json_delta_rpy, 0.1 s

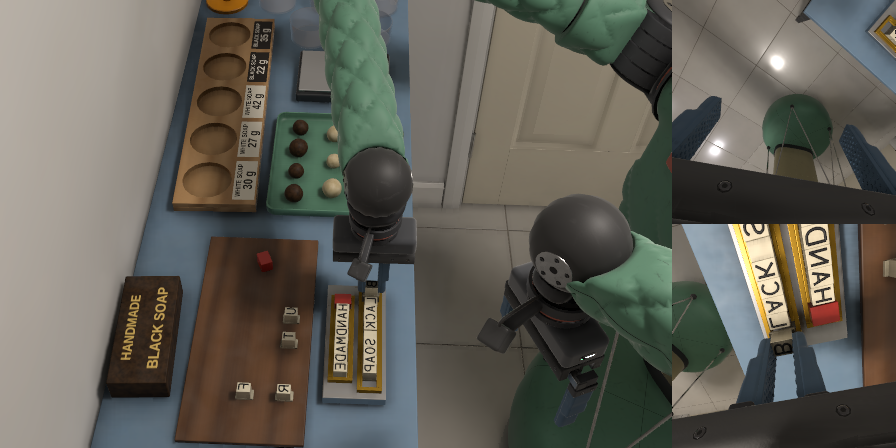R 652 -60 55, 0 0 -100, 92 -40 0, 17. L 595 241 250, 0 0 -100, 0 -100 0, 110. Camera 974 611 1038, -24 -61 -76, -93 36 1

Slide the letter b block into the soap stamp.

{"right": {"position": {"x": -0.2, "y": 0.2, "z": -3.0}, "grip": 0.00}}
